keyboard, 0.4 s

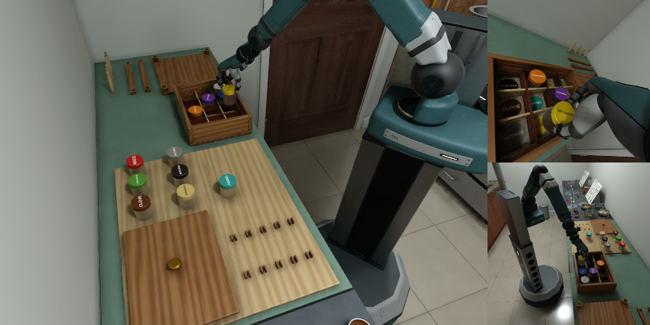R -50 628 1041, 0 100 0, -84 0 54, 30, tips 15 15 124, 15 77 126, 6 44 67. Base. Camera 767, 0 70 72, 100 -1 0

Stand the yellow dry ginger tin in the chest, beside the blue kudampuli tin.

> f52 w1 x15
